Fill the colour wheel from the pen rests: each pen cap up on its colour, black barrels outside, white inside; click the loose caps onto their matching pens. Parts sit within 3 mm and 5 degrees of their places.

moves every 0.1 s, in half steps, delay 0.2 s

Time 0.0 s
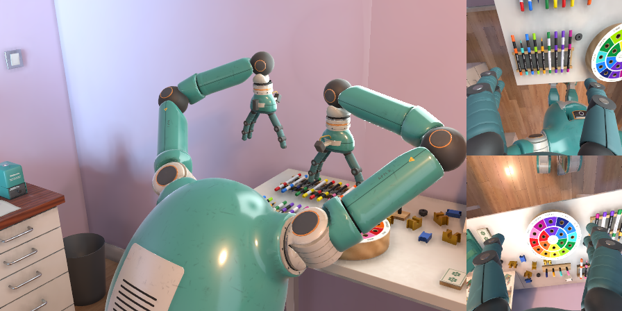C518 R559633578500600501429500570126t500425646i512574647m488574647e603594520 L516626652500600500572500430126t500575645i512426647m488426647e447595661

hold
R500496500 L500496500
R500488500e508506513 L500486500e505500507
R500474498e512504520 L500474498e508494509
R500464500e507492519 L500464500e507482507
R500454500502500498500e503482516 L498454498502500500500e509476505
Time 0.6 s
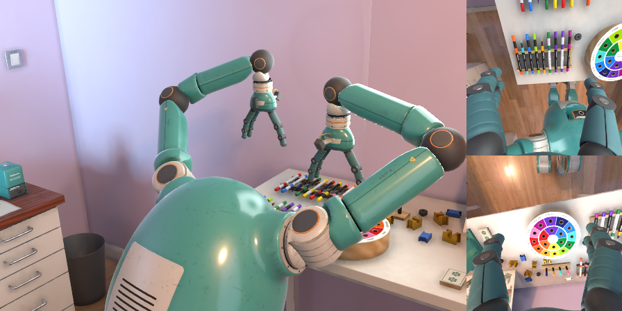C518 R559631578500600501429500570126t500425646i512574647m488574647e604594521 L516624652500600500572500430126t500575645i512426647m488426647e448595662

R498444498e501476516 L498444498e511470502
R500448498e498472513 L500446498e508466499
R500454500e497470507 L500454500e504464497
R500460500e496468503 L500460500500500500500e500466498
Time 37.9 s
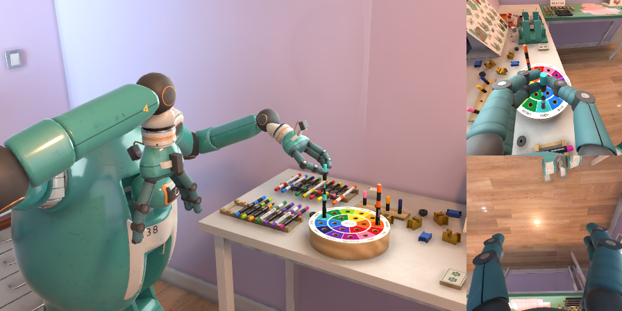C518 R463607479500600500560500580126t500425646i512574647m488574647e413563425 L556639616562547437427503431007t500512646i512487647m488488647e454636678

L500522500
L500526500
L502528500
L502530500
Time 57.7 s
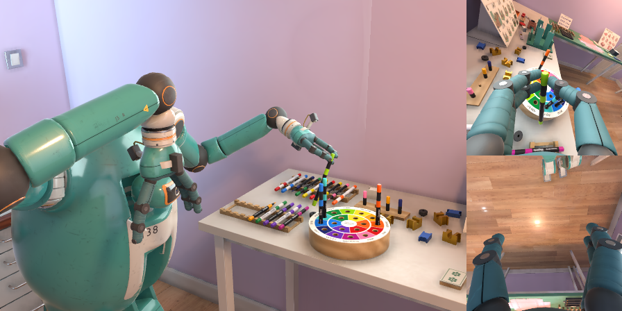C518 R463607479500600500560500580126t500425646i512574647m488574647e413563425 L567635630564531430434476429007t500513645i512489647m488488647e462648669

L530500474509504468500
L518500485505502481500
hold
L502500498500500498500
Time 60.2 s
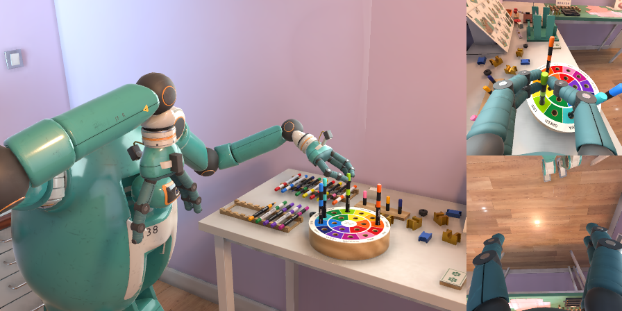C518 R463607479500600500560500580126t500425646i512574647m488574647e413563425 L574649624561545435428498431006t500512645i512489647m488489646e468647667

L500498500t500498500i500501500m500501500
Lt500501500i500499500m500499500
L500494500t500502500i500498500m500498500
L500490500t500503499i500497499m500497499
L500478500t500503500m500497500
L500468500i500497500
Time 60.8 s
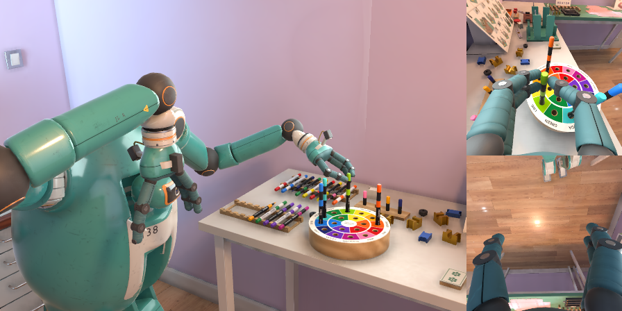C518 R463607479500600500560500580126t500425646i512574647m488574647e413563425 L574649624561545435428498431010t500514646i512487647m488487646e469647667

L498456502502502500500
L497452505504502499500t500501500m500499500
L492462512506502497500m500499500
L485482521511504494500
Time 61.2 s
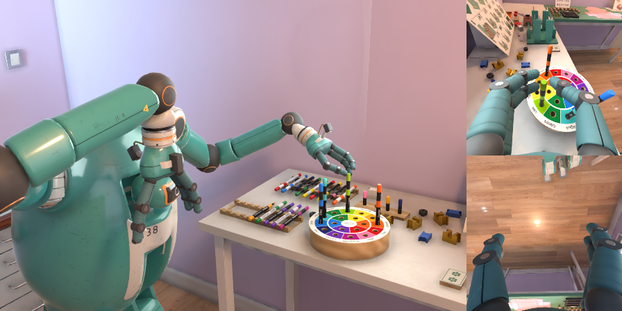C518 R463607479500600500560500580126t500425646i512574647m488574647e413563425 L574641624560546435427499432015t500517646i512484647m488485646e471643670

L469506544527508489500
L453524567540514483500
L441538581547520479500
L436548588551522481500
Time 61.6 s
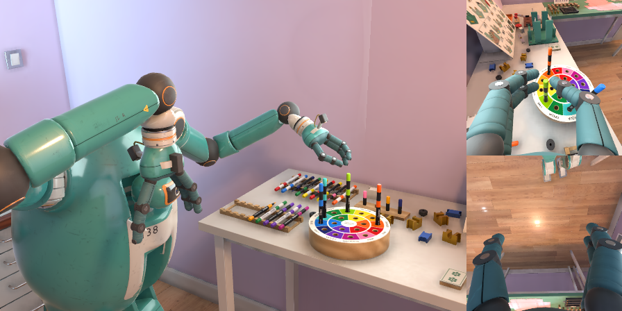C518 R463607479500600500560500580126t500425646i512574647m488574647e413563425 L569639631561551439424514436016t500517646i512484647m488484646e464640674

L437552590552524483500
L437552590552526483500
L437550590552528485500
L437550590552530487500
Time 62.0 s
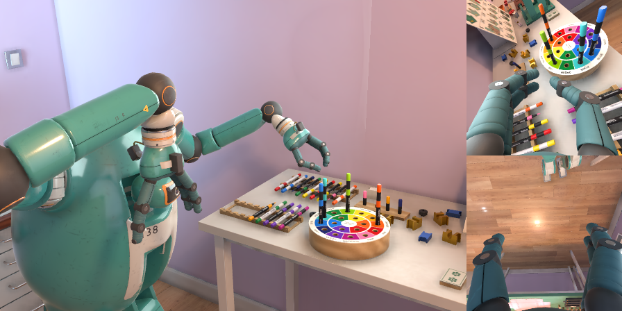C518 R463607479500600500560500580126t500425646i512574647m488574647e413563425 L556649651560563450420545461016t500517646i512484647m488484646e449638678

L437550590553530489500
L437550590551532491500
L439550590552534493500
L438550588550534495500
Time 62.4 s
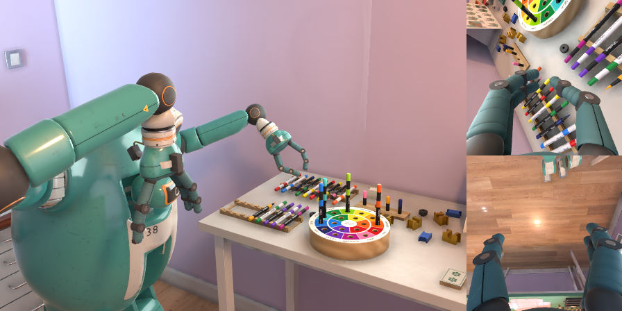C518 R463607479500600500560500580126t500425646i512574647m488574647e413563425 L542660671557574464421561500016t500517646i512484647m488484646e436635679

L440550584548534498500
L446546575542530499500
L466540551529520501500
L484532525514510502500
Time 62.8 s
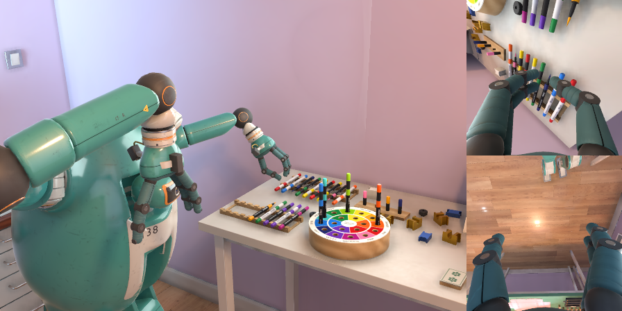C518 R463607479500600500560500580126t500425646i512574647m488574647e413563425 L528671690553582479428556541016t500517646i512484647m488484646e427633679

L495526509506504501500
L498522502502502500500
L500514500
hold
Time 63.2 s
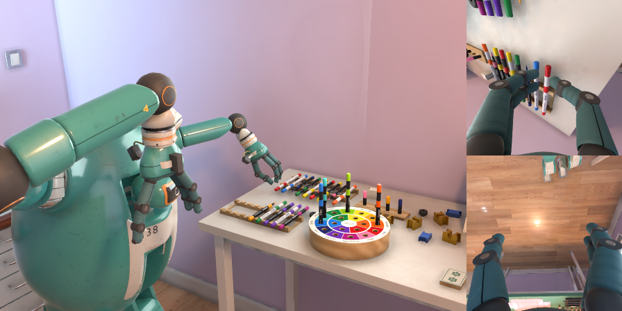C518 R463607479500600500560500580126t500425646i512574647m488574647e413563425 L525678696551584483431552552016t500517646i512484647m488484646e426633679

hold
hold
L504508499
L510518500
L514522500
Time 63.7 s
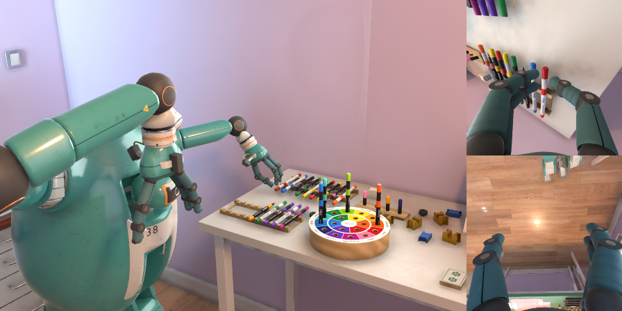C518 R463607479500600500560500580126t500425646i512574647m488574647e413563425 L525679696551584483432552552016t500517646i512484647m488484646e426634678

L512520498
L508514497
L506510497
hold
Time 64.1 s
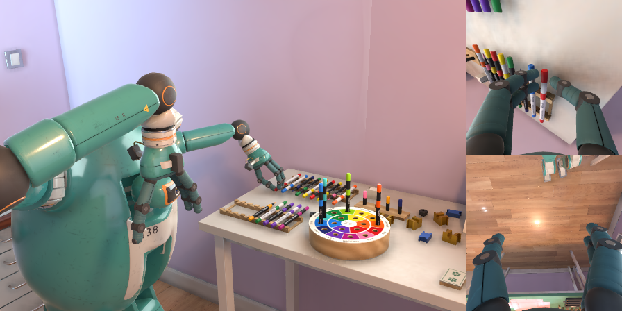C518 R463607479500600500560500580126t500425646i512574647m488574647e413563425 L528684695551584483432552552016t500517646i512484647m488484646e428636678

hold
hold
L500502500t500496500i500506500m500504500
hold
Lt500496500i500506499m500504500
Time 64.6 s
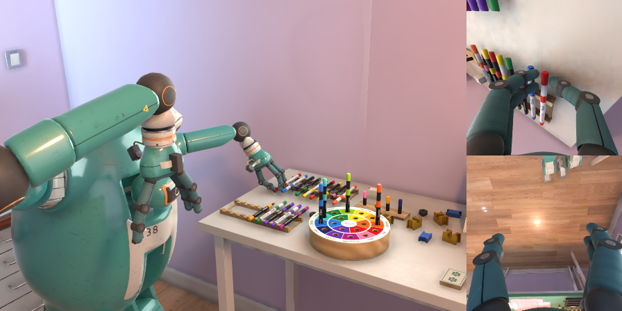C518 R463607479500600500560500580126t500425646i512574647m488574647e413563425 L528685695551584483432552552014t500516645i512485647m488485646e429637677

Lt500501500i500501499m500505500
Lt500498499i500503499m500501499
Lt500495498i500505499m500503499
Lt500492497i500506498m500503498
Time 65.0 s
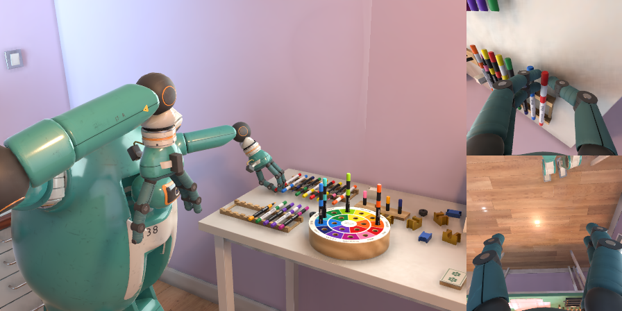C518 R463607479500600500560500580126t500425646i512574647m488574647e413563425 L528685695551584483432552552009t500514646i512488647m488488647e429637677

hold
L500490500m500504499
L500476500m500504499
L502460498t500494498
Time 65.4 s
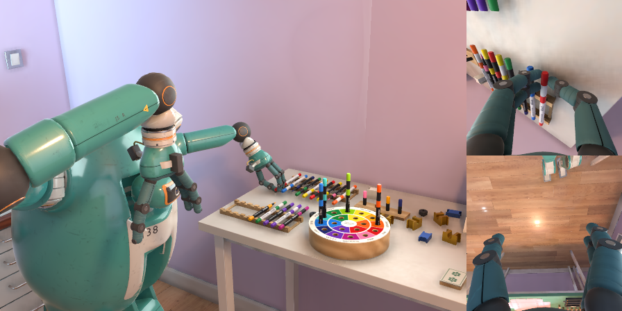C518 R463607479500600500560500580126t500425646i512574647m488574647e413563425 L528684695551584483432552552008t500513645i512489647m488488646e429636678

L505448495498500500500
L517438481490496500500
L535436459480490500500
L552432440471488499500
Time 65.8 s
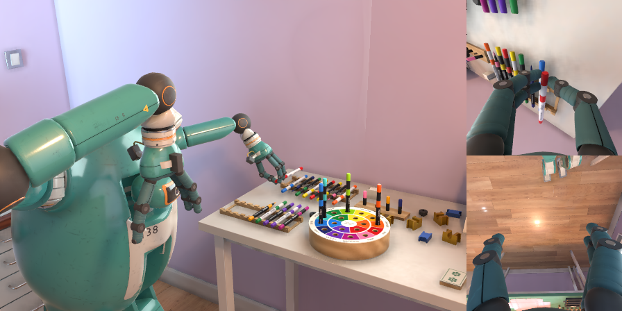C518 R463607479500600500560500580126t500425646i512574647m488574647e413563425 L530673693551584481431553549008t500513645i512489647m488488646e429632680

L560426428465486500500
L561422422462484501500
L561422418462484501500
L558424417462486503500
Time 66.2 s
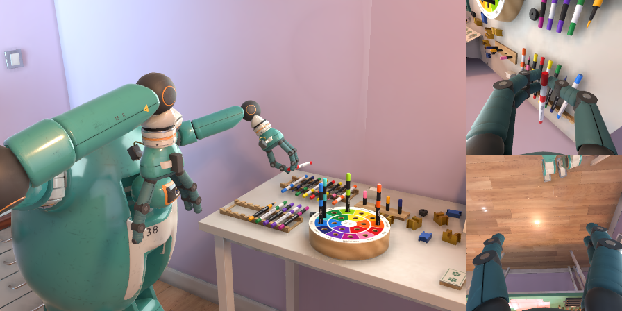C518 R463607479500600500560500580126t500425646i512574647m488574647e413563425 L542658678554578467427562527008t500513645i512489647m488488646e439631682

L554424415460488505500
L552422416460488505500
L550422416459488507500
L548422414459488509500
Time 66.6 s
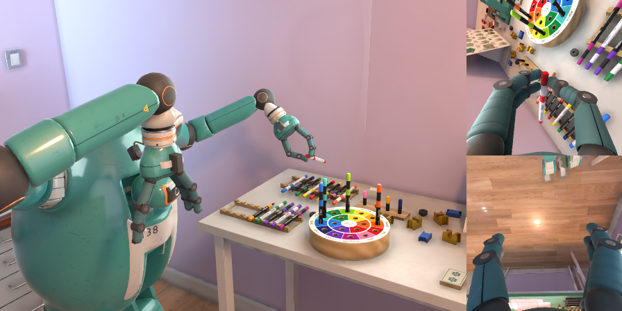C518 R463607479500600500560500580126t500425646i512574647m488574647e413563425 L554641659556568452423564501008t500513645i512489647m488488646e452629682

L546422413459490509500
L541420411459492509500
L537418412459492511500
L535418411458492514500
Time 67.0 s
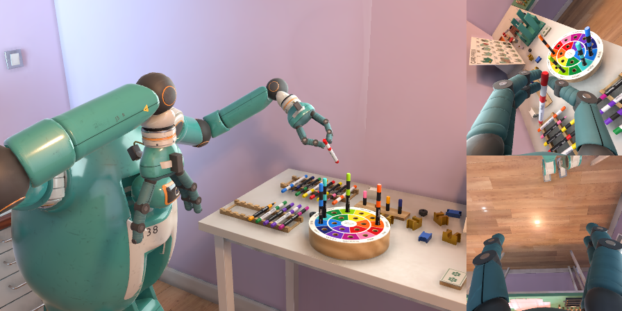C518 R463607479500600499560500580126t500425646i512574647m488574647e413563425 L563625642555557439420556479008t500513645i512489647m488488646e462627681

L533422409458494516500
L530440405456496516500
L529464401454498518500
L523494415460500517500e531520478
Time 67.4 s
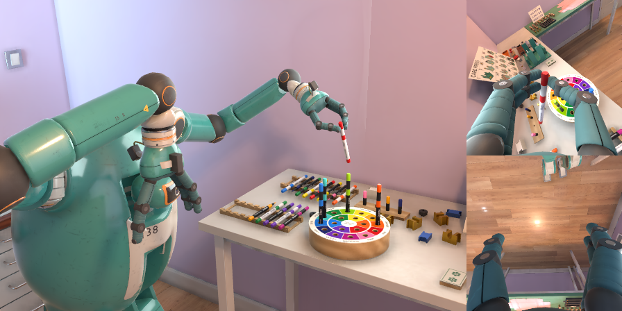C518 R463607479500600499560500580126t500425646i512574647m488574647e413563425 L571607619553540425416534459008t500513645i512489647m488488646e478623677

L514522439472500513500
L508558454477500510500
L506590456477500508500
L507606458479500510500
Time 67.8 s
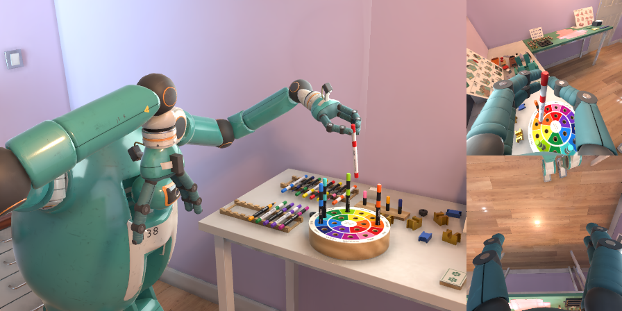C518 R463606479500600499560500580126t500425646i512574647m488574647e414563424 L574611604549527417413514453008t500513645i512489647m488488646e482629673

L506596464483502509500
L503572473487502506500
L502552479492500503500
L502530489496500503500
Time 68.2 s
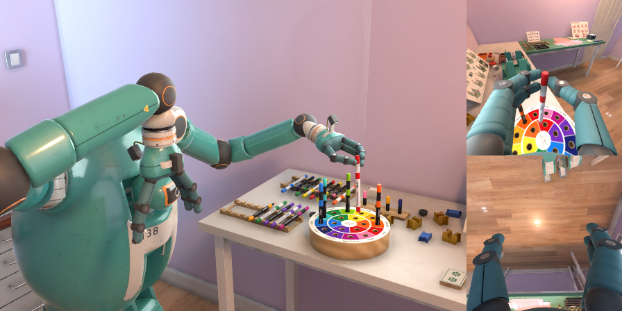C518 R463607479500600500560500580126t500425646i512574647m488574647e414563424 L575630596547518414412502453008t500513645i512489647m488488646e480644665

L499514496
hold
hold
hold
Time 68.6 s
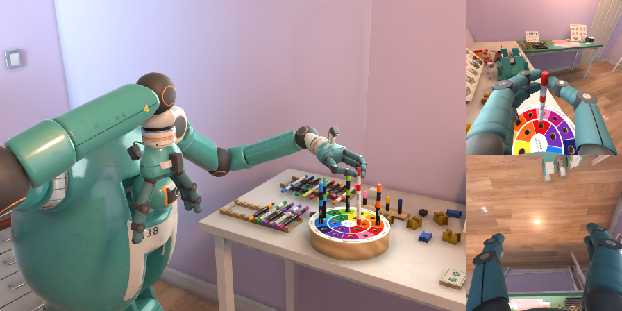C518 R463607479500600500560500580126t500425646i512574647m488574647e414563424 L575634594547517413412500453008t500513645i512489647m488488646e479647663

L502508502501500504500
L502516502499500506500
L502518500
L500518500500500502500i500504499m500505498
L500518500
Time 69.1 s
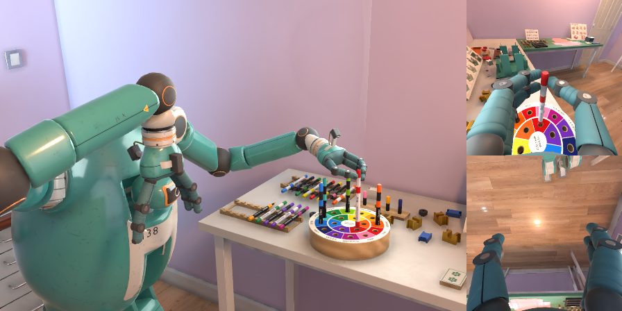C518 R463607479500600500560500580126t500425646i512574647m488574647e414563424 L576637595546518413412497452008t500513645i512489647m488488646e479647663

L500516500502500502500
L500512500514500508500
L500508500527500516500
L500510498534502518500
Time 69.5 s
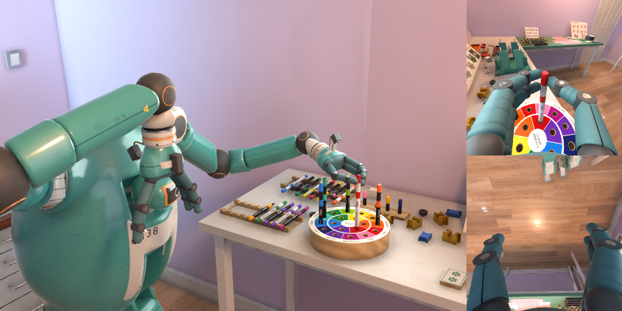C518 R463607479500600500560500580126t500425646i512574647m488574647e414563424 L576641595546523414412497452007t500513645i512489647m488488646e479646663

L502514498534502518500
L502518498534500518500
L502520498534500520500
L502524498534502520500t500494498m500507498
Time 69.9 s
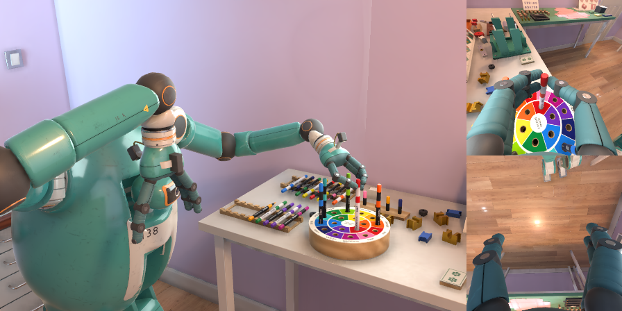C518 R463607479500600500560500580126t500425646i512574647m488574647e414563424 L576644594540550423412497452006t500512645i512490647m488488646e486632669

L502524498531502517500
L500516500520500511500
Lm500508497
hold
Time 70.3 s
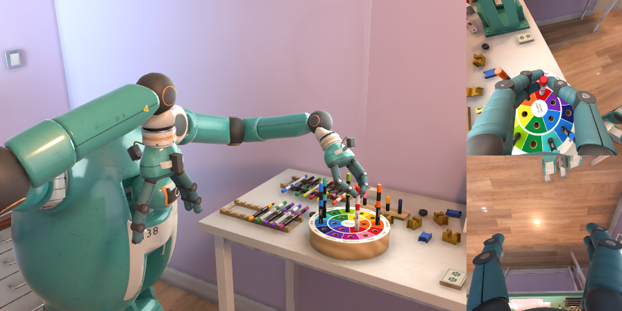C518 R463607479500600500560500580126t500425646i512574647m488574647e414563424 L576649594533569435412497452004t500511645i512492646m488487647e493622669

L500500500
Lt500496498m500507497
L500498500t500499499i500501500m500502499
L500496500t500501500i500499500m500499500
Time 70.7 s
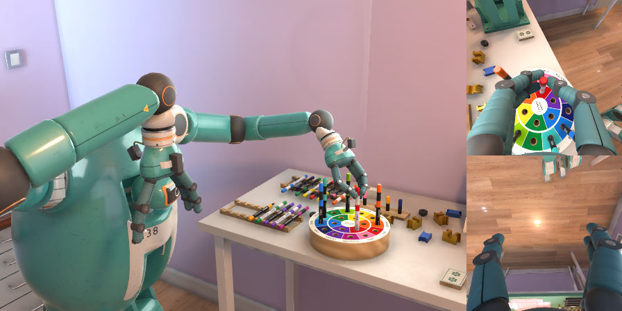C518 R463607479500600500560500580126t500425646i512574647m488574647e414563424 L576649594532569436412497452004t500511645i512492646m488487647e493622669

L500494500t500502500i500497500m500498500
L500490500t500503500i500496500m500496500
L500478500t500503500i500496500m500496500
L500468500i500497500m500498500
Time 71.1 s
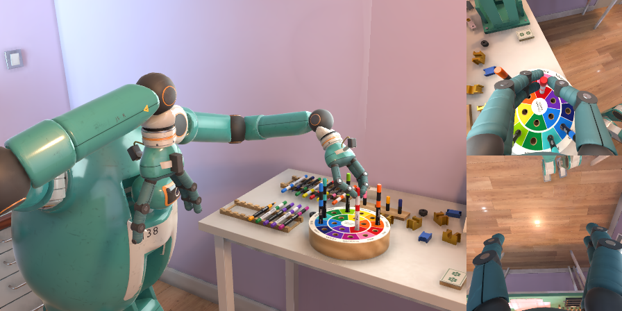C518 R463607479500600500560500580126t500425646i512574647m488574647e414563424 L576648594532569436412497452009t500514645i512490646m488485647e493621669

L498456500t500502500i500496500
L493450505501498504500i500496500
L486460513499492508500
L476476523497484515500m500501500
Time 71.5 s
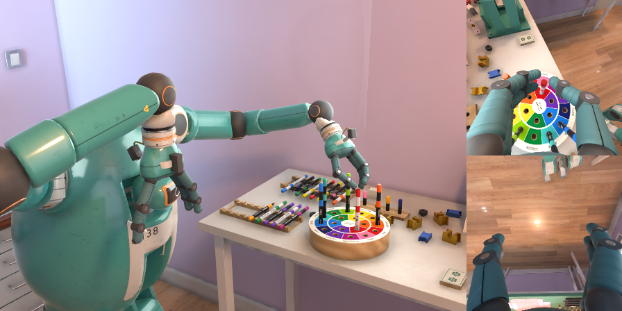C518 R463607479500600500560500580126t500425646i512574647m488574647e414563424 L575639595532570436413496452015t500516645i512486646m488483647e494617670

L447490546493468532500
L423494568490452546500
L410496577489444553500
L408500579489442553500
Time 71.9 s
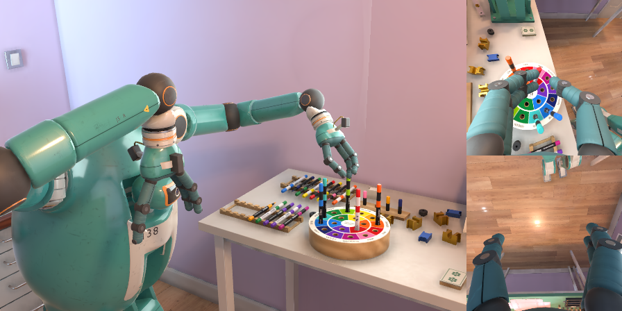C518 R463607479500600500560500580126t500425646i512574647m488574647e414563424 L565636604531574440429476434016t500517645i512484646m488484647e485612677

L414516574491442550500
L419536571494444546500
L425556568495446541500
L426568566495448540500
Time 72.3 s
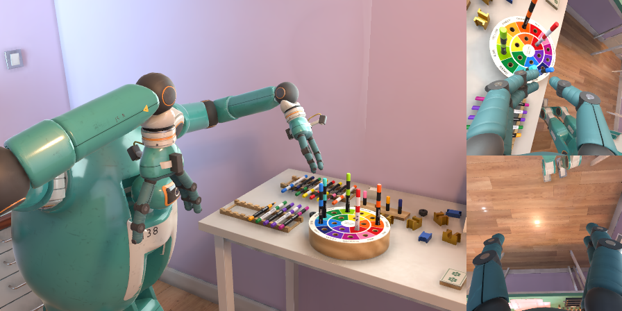C518 R463607479500600500560500580126t500425646i512574647m488574647e414563424 L546639621527581448476453415016t500517645i512484646m488484647e467613685

L428574564494448538500e414516509
L428574564496448535500e414512505
L428574564496446533500e413508501
L428574564498446533500
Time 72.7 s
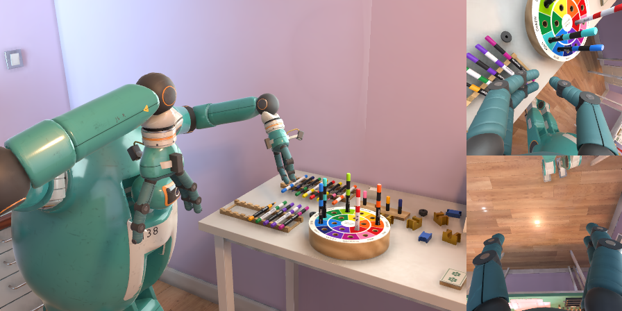C518 R463607479500600500560500580126t500425646i512574647m488574647e414563424 L530655635523586455524450417016t500517645i512484646m488484647e447617687

L428576564498446533500
L433572559499448529500
L452556541500462520500
L474542523500480512500
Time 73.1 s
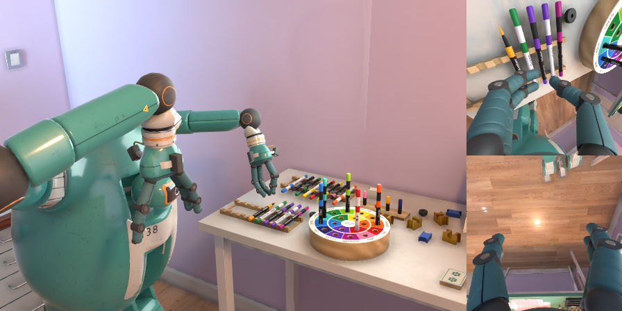C518 R463607479500600500560500580126t500425646i512574647m488574647e413563425 L516669648520590461561457434016t500517645i512484646m488484647e434618686

L490532510501492506500
L495526505500496502500
L498514500
hold
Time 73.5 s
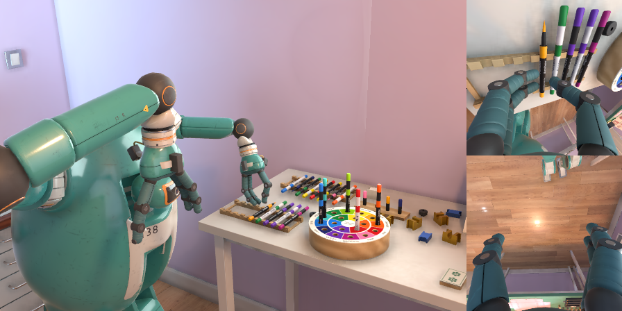C518 R463607479500600500560500580126t500425646i512574647m488574647e413563425 L511678652519591464574462444016t500517645i512484646m488484647e426620684

hold
hold
L504510497
L505518493
L505520491
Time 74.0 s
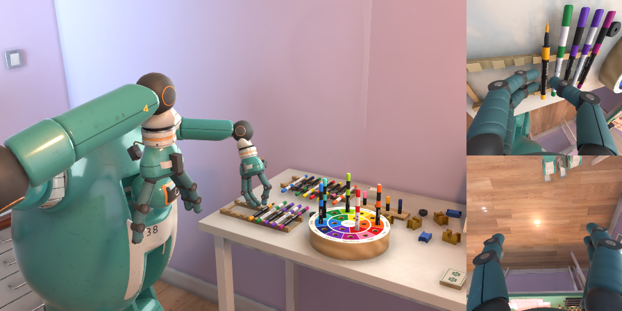C518 R463607479500600500560500580126t500425646i512574647m488574647e413563425 L511679652519591464574462444016t500517645i512484646m488484647e426621684

L505520493
L503516495
L501510496
L502504498
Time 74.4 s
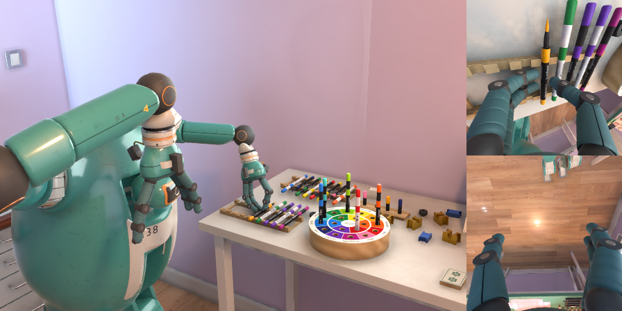C518 R463607479500600500560500580126t500425646i512574647m488574647e413563425 L512683651519591463574462444016t500517645i512484646m488484647e428623684

hold
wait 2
Lt500496501i500504501m500506500
hold
Lt500495500i500505500m500506500
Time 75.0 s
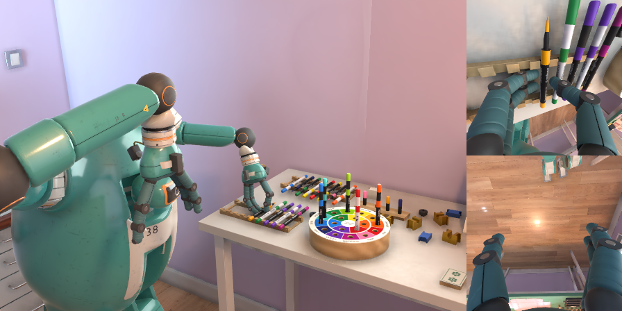C518 R463607479500600500560500580126t500425646i512574647m488574647e413563425 L512684650519591464574462444016t500517645i512484646m488484647e428624683

Lt500499500i500506500m500501500
Lt500498499i500502499m500502499
Lt500495498i500503498m500505498
Lt500491496i500505497m500507497
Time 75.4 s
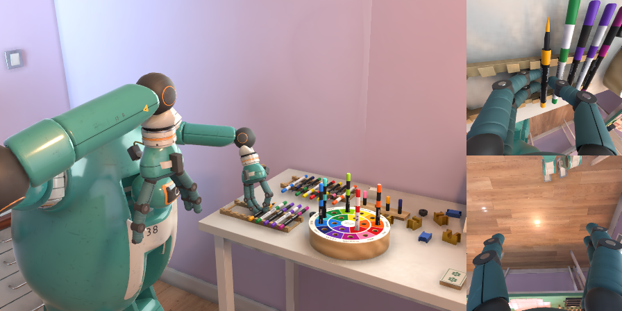C518 R463607479500600500560500580126t500425646i512574647m488574647e413563425 L512684650519591464574462444009t500514646i512488648m488488648e428624683

hold
L500492500t500492497
L500476500
L502462498500502498500
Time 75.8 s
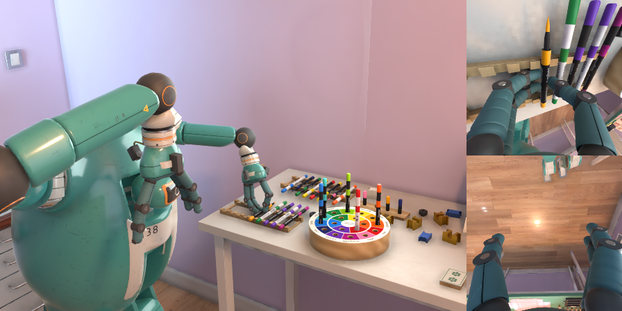C518 R463607479500600500560500580126t500425646i512574647m488574647e413563425 L512684650519591464574462444008t500513645i512488646m488488647e428623684

L505452495499506496500
L520446488496518487500
L543448476491536473500
L561450465489550461500
